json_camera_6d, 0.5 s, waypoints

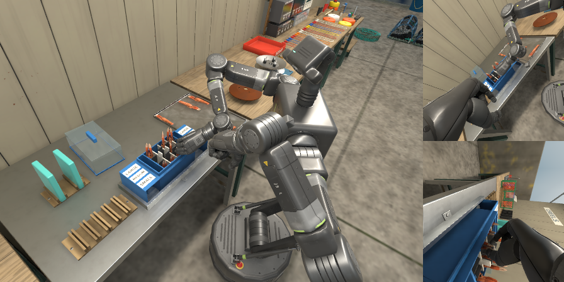R -139 34 1068, -74 16 66, -48 55 -68, 2, tips 16 35 125, 16 59 126, 6 44 68, -10 42 60, -22 40 54. L 45 58 703, -7 73 68, 57 59 -57, 9, tips 15 -30 124, 16 -65 126, 6 -43 74, -10 -40 66, -21 -40 59. Base. Camera 1753, 7 -73 -68
{"right": {"position": [-0.139, 0.034, 1.068], "rotation": [0.473, 0.818, 0.327, -0.485, 0.552, -0.679], "gripper": 0.002, "thumb": [0.016, 0.035, 0.125], "index": [0.016, 0.059, 0.126], "middle": [0.006, 0.044, 0.068], "ring": [-0.010, 0.042, 0.060], "little": [-0.022, 0.040, 0.054]}, "left": {"position": [0.045, 0.058, 0.703], "rotation": [0.818, -0.348, 0.457, 0.570, 0.590, -0.571], "gripper": 0.009, "thumb": [0.015, -0.030, 0.124], "index": [0.016, -0.065, 0.126], "middle": [0.006, -0.043, 0.074], "ring": [-0.010, -0.040, 0.066], "little": [-0.021, -0.040, 0.059]}, "base": [0.000, 0.000, 0.000]}

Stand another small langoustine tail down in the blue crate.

{"right": {"position": [-0.138, 0.038, 1.069], "rotation": [0.477, 0.819, 0.318, -0.493, 0.549, -0.675], "gripper": 0.000, "thumb": [0.016, 0.039, 0.124], "index": [0.017, 0.055, 0.124], "middle": [0.006, 0.044, 0.068], "ring": [-0.010, 0.042, 0.060], "little": [-0.021, 0.040, 0.054]}, "left": {"position": [0.045, 0.058, 0.703], "rotation": [0.818, -0.347, 0.458, 0.570, 0.590, -0.571], "gripper": 0.009, "thumb": [0.015, -0.030, 0.124], "index": [0.016, -0.065, 0.126], "middle": [0.006, -0.043, 0.074], "ring": [-0.010, -0.041, 0.066], "little": [-0.021, -0.039, 0.058]}, "base": [0.000, 0.000, 0.000]}
